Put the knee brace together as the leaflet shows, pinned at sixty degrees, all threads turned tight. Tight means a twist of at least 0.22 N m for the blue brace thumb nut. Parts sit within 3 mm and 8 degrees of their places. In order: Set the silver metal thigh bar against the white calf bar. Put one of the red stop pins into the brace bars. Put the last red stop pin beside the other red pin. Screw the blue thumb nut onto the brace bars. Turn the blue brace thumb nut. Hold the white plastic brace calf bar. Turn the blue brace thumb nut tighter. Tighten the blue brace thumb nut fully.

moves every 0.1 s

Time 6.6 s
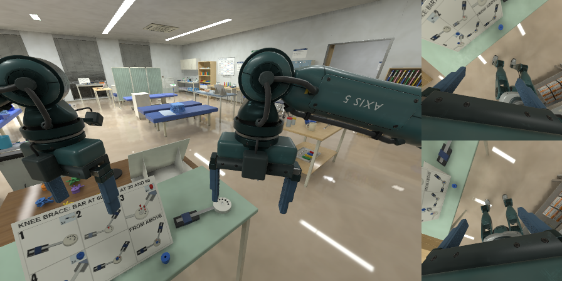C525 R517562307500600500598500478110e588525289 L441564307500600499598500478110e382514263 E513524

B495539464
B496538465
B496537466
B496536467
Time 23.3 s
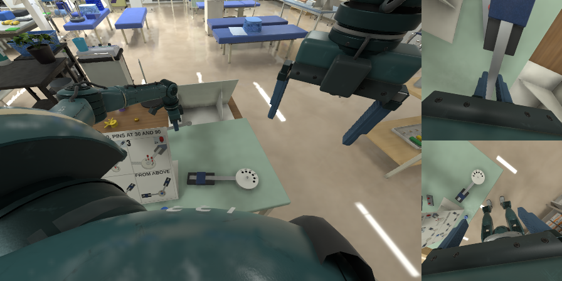C549 R541553300500600500586500448110e601516259 L461644390499600500472500596019e421565331 E531549

L548501476499538500500e511502504
L548501477499537500500e515501506
L549501477499537500500e520504507
L549501477499537500500e521504506
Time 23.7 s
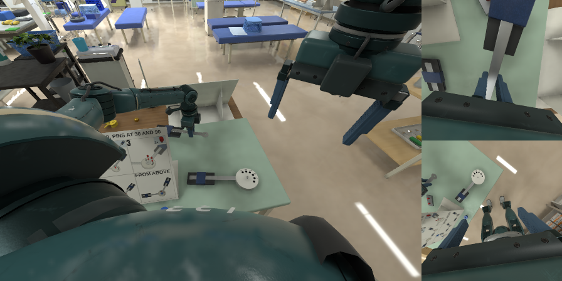C549 R541553300500600500586500448110e602516259 L482645380500600500526500597019e427566333 E531549

L549501476500538500500e523504506
L548502477500538500500e526505506
L549502476500537500500e529505505
L549501477500537500500e532504505
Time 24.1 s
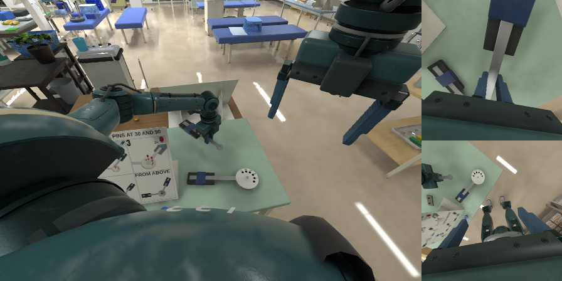C549 R541553300500600500586500448110e601516259 L502646370500600500573500568019e438568335 E531549

L549501476500538500500
L548501477500538501500
L548501477500537501500
L549501477500537500500
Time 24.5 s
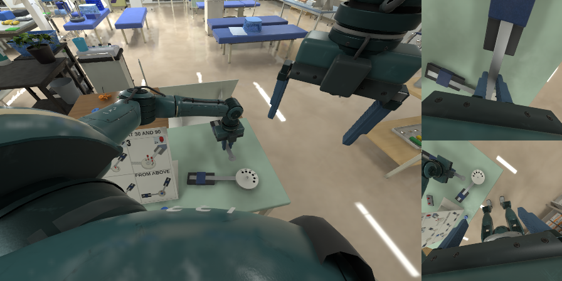C549 R541553300500600500586500448110e602516259 L522646360499600500598501520019e454570336 E531549

L548502476500538500500
L547505477500537500500e543500494
L543510479500534500500
L535517483500527500500
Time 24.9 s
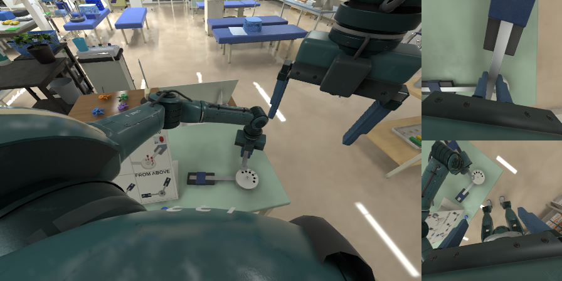C549 R541553300500600500586500448110e601516259 L542648351499600500595501467019e471571334 E531549

L525524487500520500500
L515525493501512499500
L506521498501505499500
L501512500
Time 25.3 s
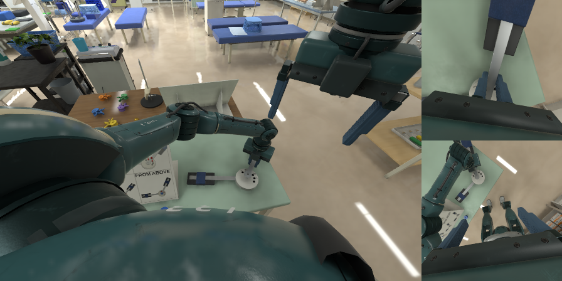C549 R541553300500600500586500448110e601516259 L549658347499600500586501449019e481576328 E531549

L500504500
hold
hold
L501502498501501500500
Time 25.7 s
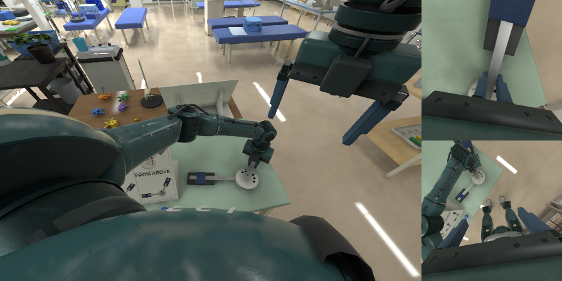C549 R541553300500600500586500448110e602516259 L549659347499600500586500449019e481577328 E531549

L502503497501502499500
L502503497500502499500
hold
hold
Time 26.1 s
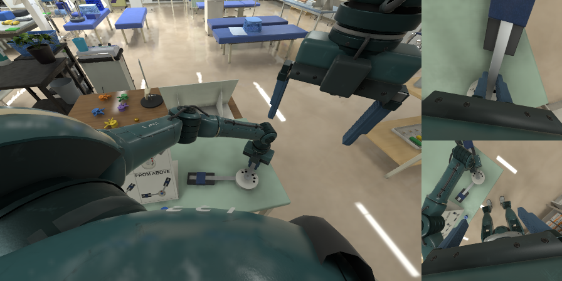C549 R541553300500600500586500448110e602516259 L549660346500600500585500447019e482577327 E531549

L500499500501500500500
hold
hold
L500502501
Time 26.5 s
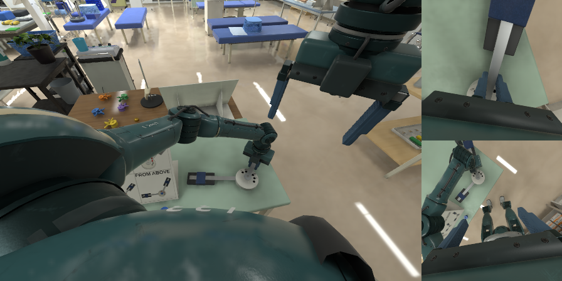C549 R541553300500600500586500448110e602516259 L549660346500600500585500447019e481577327 E531549

L500505501
L500508500
L500508500
L500505500
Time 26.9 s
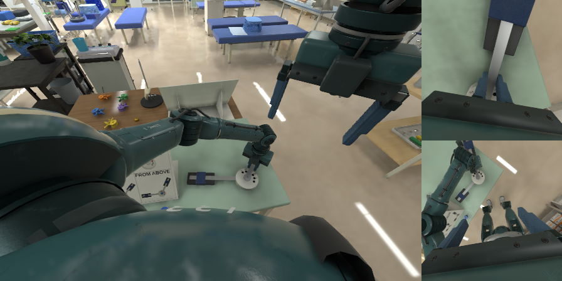C549 R541553300500600500586500448110e602516259 L549663346500600500585500447019e482579326 E531549

hold
hold
L499502500499500501510
hold
L500501500500500500500
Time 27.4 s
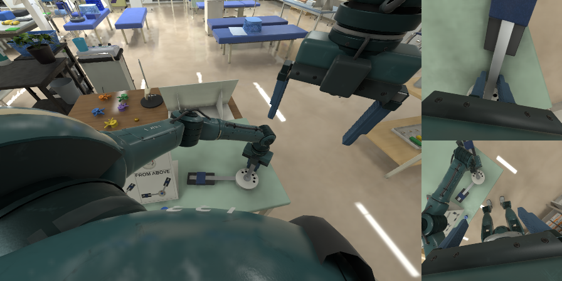C549 R541553300500600500586500448110e602516259 L549664346499600500585500447029e483579326 E531549

hold
L500493500
L500480500
L493468504
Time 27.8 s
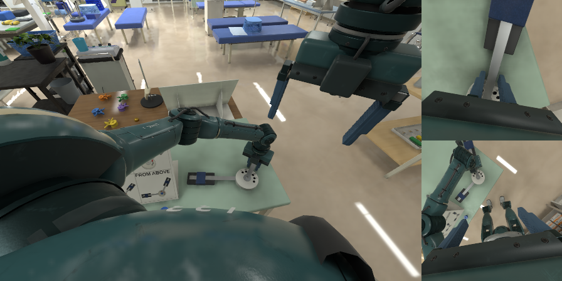C549 R541553300500600500586500448110e601516259 L549660346500600500585500447029e481578327 E531549

L479462510e470477522
L465467515e460479522
L454479519e454486517
L448491521e452492511
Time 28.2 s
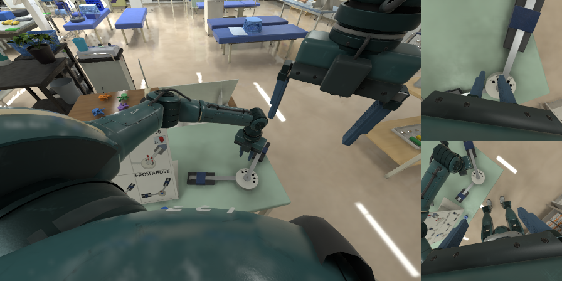C549 R541553300500600500586500448110e602516259 L536647351500600501585500447029e466570336 E531549

L447497523e453493506
L447499523e456493503
L447500522e459493501
L447500522e459493498
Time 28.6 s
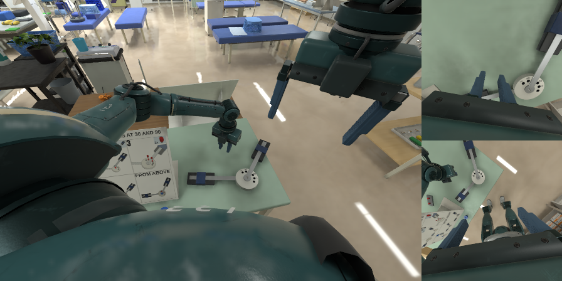C549 R541553300500600500586500448110e602516259 L514646361500600500585500447029e447567337 E531549

L447500522e462493496
L446500523e464491495
L446500522
L446500521
